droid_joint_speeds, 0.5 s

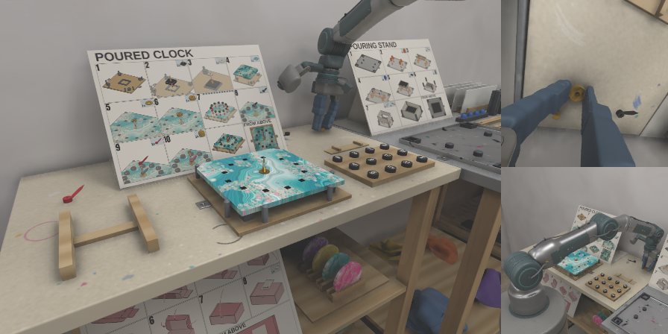R joints 34 73 43 10 66 -16, 676 -381 8, 6 15 -99, 37 91 16, 24. Torso joints 212. Base. Camera 253 497 280, 57 -72 -39, -79 -62 -2

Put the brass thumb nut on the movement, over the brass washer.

[-0.15, -0.34, 0.55, -0.06, -0.08, -0.89, 1.00, 0.000, 0.000, 0.000, 0.000]
